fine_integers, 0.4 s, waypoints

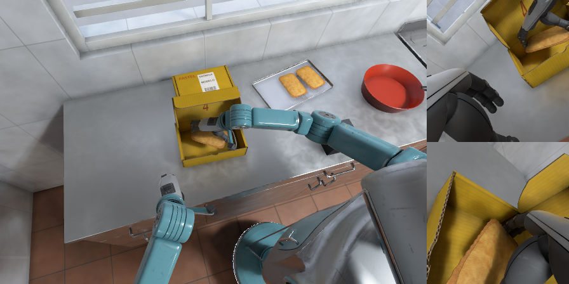R 588 36 968, 5 -9 -99, 82 57 -1, 96, tips 15 -23 117, 21 116 118, 4 117 118. L 433 272 1086, 0 0 -100, -98 21 0, 50, tips 15 -15 125, 21 -79 125, 5 -79 126. Base. Camera 238 288 1777, 35 -27 -89, -59 -81 1
58794,3648,96841,14152,27064,-792,9600,1536,-2321,11687,2096,11586,11763,401,11669,11805,43334,27163,108606,19715,-24441,21,4957,1454,-1453,12472,2139,-7922,12529,453,-7897,12574,0,0,0

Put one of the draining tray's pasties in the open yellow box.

59113,3455,91198,14146,27027,-743,9600,1502,-1704,11916,2070,10975,12002,396,11634,11778,43349,27156,108608,19668,-24434,-29,4990,1462,-1462,12422,2143,-7906,12527,451,-7894,12578,10,11,1
